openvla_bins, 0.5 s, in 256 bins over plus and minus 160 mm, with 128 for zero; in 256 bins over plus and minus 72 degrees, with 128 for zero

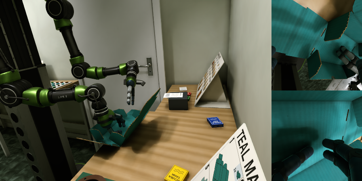R -77 191 814, 49 56 67, 19 -82 54, 15, tips 0 -14 144, 12 18 147, -12 18 147. L -34 68 932, -5 99 -13, -5 -14 -99, 126, tips 0 80 143, 12 -78 144, -12 -78 144. Base. Camera 1247, -13 -94 -31

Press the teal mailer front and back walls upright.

128 128 128 128 128 128 79 128 123 128 128 128 128 128 128 128 139 142 147 121 70 161 255 128 132 125 128 124 125 128 124 125 128 128 128
